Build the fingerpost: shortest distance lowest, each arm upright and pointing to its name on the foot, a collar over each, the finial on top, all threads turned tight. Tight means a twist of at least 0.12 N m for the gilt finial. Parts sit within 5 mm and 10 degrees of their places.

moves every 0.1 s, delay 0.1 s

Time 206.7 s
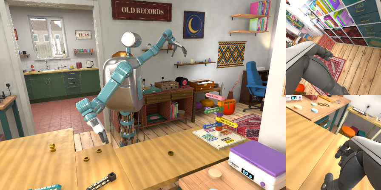C515 R441618448534593515539500408029t516517607i516577608m506544574e417593530 L582517648500600500401500511096t515512623i521394624m504394625e531505708

R441525491503509489500
R445524493502508490500
R452521494502507492500
R465515496502505494500
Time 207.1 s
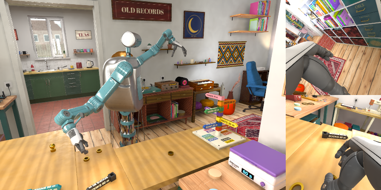C515 R419628443550586514529499404029t516517607i516577608m506544574e414588524 L582517648500600500401500511096t515512623i521394624m504394625e531505708

R478509497501503497500
R490504498
R497502500
hold
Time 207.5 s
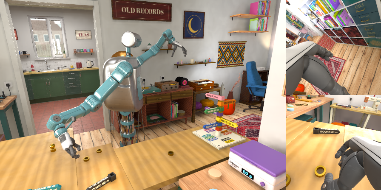C515 R413630442552584514526499404029t516517607i516577608m506544574e413586520 L582517648500600500401500511096t515512623i521394624m504394625e531505708

hold
hold
hold
R504503501t500501500i500498500
R508508502501500499500t500504500i500496499m500500499
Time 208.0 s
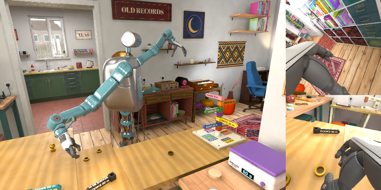C515 R414630442552584514526499404028t516517607i516577608m506544574e413586521 L582517648500600500401500511096t515512623i521394624m504394625e531505708

R514514503t500501500i500498500m500500501
R517518504
R514518504i500501500m500500501
R509517503t501502500i501497500
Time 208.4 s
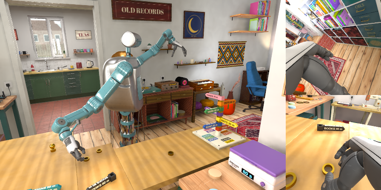C515 R420637444553584514526500404026t516518607i516575608m506544575e417590523 L582517648500600500401500511096t515512623i521394624m504394625e531505708

R505513502501500500500t501505500i501495500
R503508500
R501503500i500495500
Ri500495500
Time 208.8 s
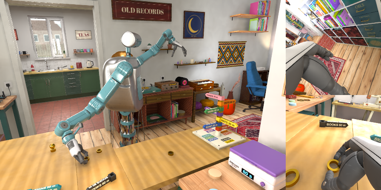C515 R421641445553584515526501404019t517523607i517570608m506544574e418591523 L582517648500600500401500511096t515512623i521394624m504394625e531505708

Ri500495500
Rt500503500i500495500
Rt500499500i500499500
Rt500502499i500498499m500500499
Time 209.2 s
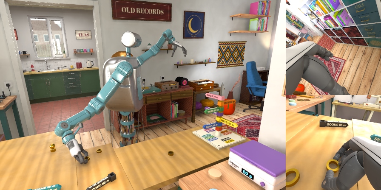C515 R421641445553584515526501404016t517524607i517566608m506544574e418591523 L582517648500600500401500511096t515512623i521394624m504394625e531505708

Rt500504498i501496497m500500497
Rt500506498i501495497
R500496500t500501499i500498499m500500497
R500488500m500500497
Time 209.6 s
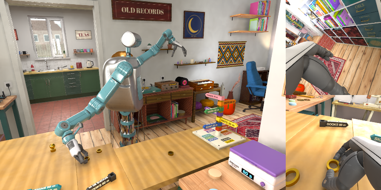C515 R421641445553584515526501404015t517525606i517566607m506544571e418591523 L582517648500600500401500511096t515512623i521394624m504394625e531505708

R501477500m500500497
R505466500m500500497
R516461501t500502500i500496499m500500497
R532461503500501500500i501495499m500500497e504507514
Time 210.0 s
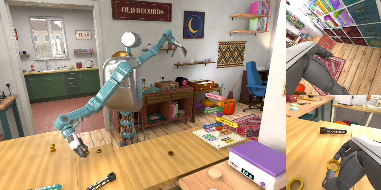C515 R424628445552584515526501403015t517525606i517566607m506544568e416591527 L582517648500600500401500511096t515512623i521394624m504394625e531505708

R546463504t501504499m500500497e510512514
R553466504500501499500i501494498m500500497
R556469504500501499500t500505498i501493497m500501498
R557471505i501492497m500501498
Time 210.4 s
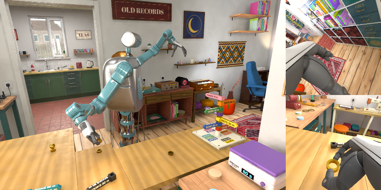C515 R445613448553584514524501403015t518526606i517566608m506544564e420595532 L582517648500600500401500511096t515512623i521394624m504394625e531505708

R558473505500501499500
R558474505t500505498e516509492
R558474505500501499500
R558474505
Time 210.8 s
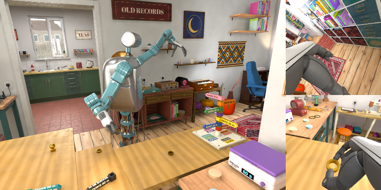C515 R470602451553584513523501403015t518526607i517566608m506545563e426599529 L582517648500600500401500511096t515512623i521394624m504394625e531505708

R558474506500501500500
R558474507
R558474508
R558474508
